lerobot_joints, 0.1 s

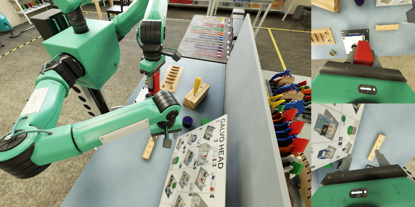R joints 105 54 -100 98 -81 90 -76, 598 -320 135, 0 1 -100, -86 -50 0, 74. L joints 126 -3 -103 81 -52 83 64, 494 -148 266, -1 0 -100, -24 -97 0, 42. Torso joints 568. Base. Camera 669 -586 666, -24 61 -75, 94 33 -3
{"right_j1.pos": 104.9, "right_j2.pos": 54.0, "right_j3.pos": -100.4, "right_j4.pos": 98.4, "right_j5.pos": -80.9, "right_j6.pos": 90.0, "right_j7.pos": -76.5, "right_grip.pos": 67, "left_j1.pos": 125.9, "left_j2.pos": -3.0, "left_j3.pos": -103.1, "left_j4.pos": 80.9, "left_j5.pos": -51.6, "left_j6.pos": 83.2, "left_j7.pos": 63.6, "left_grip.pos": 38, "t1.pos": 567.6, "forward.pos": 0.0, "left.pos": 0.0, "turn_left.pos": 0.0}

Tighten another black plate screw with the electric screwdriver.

{"right_j1.pos": 104.9, "right_j2.pos": 53.9, "right_j3.pos": -100.4, "right_j4.pos": 98.3, "right_j5.pos": -80.9, "right_j6.pos": 90.1, "right_j7.pos": -76.6, "right_grip.pos": 67, "left_j1.pos": 125.3, "left_j2.pos": -3.2, "left_j3.pos": -103.5, "left_j4.pos": 81.3, "left_j5.pos": -52.2, "left_j6.pos": 82.7, "left_j7.pos": 62.6, "left_grip.pos": 29, "t1.pos": 567.0, "forward.pos": 0.0, "left.pos": 0.1, "turn_left.pos": 0.0}
